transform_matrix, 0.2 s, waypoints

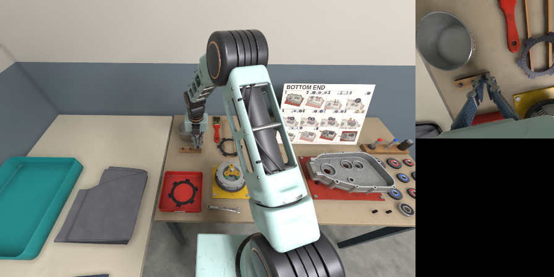R 537 197 49, 0 0 -100, 1 -100 0, 9. Base. Camera -3 137 752, 63 1 -77, 2 -100 0
matrix: 1.000 0.011 0.001 0.537 0.011 -1.000 0.003 0.197 0.001 -0.003 -1.000 0.049; gripper: 0.009
base: 0.000 0.000 0.000

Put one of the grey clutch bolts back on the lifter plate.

matrix: 0.963 0.269 -0.001 0.501 0.269 -0.963 0.004 0.160 0.000 -0.004 -1.000 0.103; gripper: 0.005
base: 0.000 -0.001 0.000
